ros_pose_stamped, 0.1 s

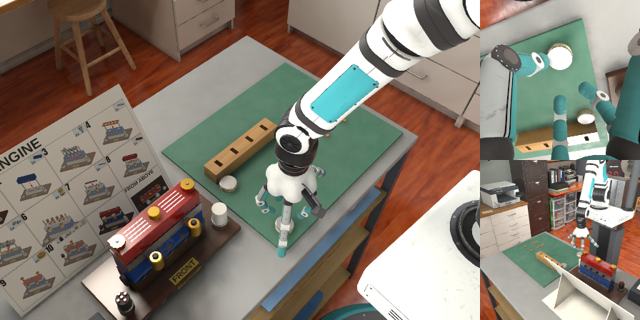R 397 139 89, 0 0 -100, 92 38 0, 49, tips 0 -33 146, 112 -36 130, 19 26 146, -19 26 146, -113 -36 129. Base. Camera 43 588 951, 47 -41 -78, -65 -76 1
pose: {position: {x: 0.3973, y: 0.1394, z: 0.0892}, orientation: {x: 0.556, y: 0.831, z: -0.001, w: 0.001}}
gripper: {position: 0.0489}
thumb: {thumb_x: 0.0000, thumb_y: -0.0326, thumb_z: 0.1465}
index: {index_x: 0.1116, index_y: -0.0360, index_z: 0.1304}
middle: {middle_x: 0.0192, middle_y: 0.0263, middle_z: 0.1463}
ring: {ring_x: -0.0186, ring_y: 0.0262, ring_z: 0.1464}
little: {little_x: -0.1127, little_y: -0.0361, little_z: 0.1292}
base: {forward: 0.0000, left: 0.0000, turn_left: 0.000}

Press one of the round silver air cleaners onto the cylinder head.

pose: {position: {x: 0.3970, y: 0.1388, z: 0.0773}, orientation: {x: 0.552, y: 0.834, z: -0.002, w: 0.001}}
gripper: {position: 0.0495}
thumb: {thumb_x: 0.0000, thumb_y: -0.0326, thumb_z: 0.1470}
index: {index_x: 0.1137, index_y: -0.0367, index_z: 0.1283}
middle: {middle_x: 0.0195, middle_y: 0.0266, middle_z: 0.1464}
ring: {ring_x: -0.0188, ring_y: 0.0265, ring_z: 0.1466}
little: {little_x: -0.1128, little_y: -0.0360, little_z: 0.1291}
